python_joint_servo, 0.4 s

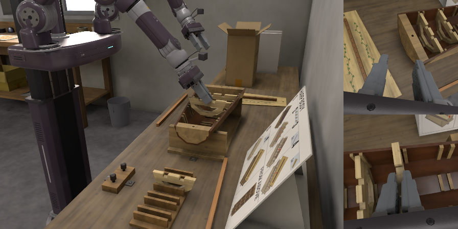R joints -24 36 63 42 -78 12 -87, 609 4 154, 63 5 -78, 8 -100 0, 10. L joints 43 11 50 91 83 42 40, 462 355 268, 65 -31 -69, -43 -90 0, 40. Torso joints 839. Base. Camera 920 -926 516, -40 82 -40, 90 43 -2
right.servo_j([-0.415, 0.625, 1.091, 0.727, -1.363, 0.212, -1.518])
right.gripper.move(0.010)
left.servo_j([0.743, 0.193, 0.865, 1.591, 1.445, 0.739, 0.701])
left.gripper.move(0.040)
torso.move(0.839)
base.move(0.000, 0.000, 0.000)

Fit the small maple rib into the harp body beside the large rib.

right.servo_j([-0.413, 0.648, 1.115, 0.682, -1.383, 0.209, -1.500])
right.gripper.move(0.000)
left.servo_j([0.744, 0.195, 0.864, 1.590, 1.444, 0.740, 0.702])
